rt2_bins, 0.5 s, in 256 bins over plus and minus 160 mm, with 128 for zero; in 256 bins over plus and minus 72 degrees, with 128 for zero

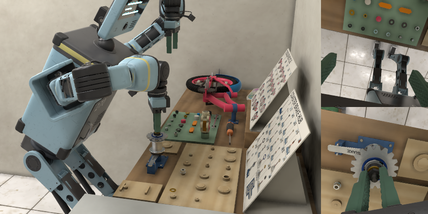R 391 -196 138, 0 0 -100, -41 91 0, 16. L 353 213 354, 0 0 -100, 0 -100 0, 110. Base. Camera 715 -1389 627, -24 92 -32, 97 25 -1

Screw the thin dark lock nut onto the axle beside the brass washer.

0 128 128 129 128 128 22 255 128 128 128 128 128 128 0 128 128 128
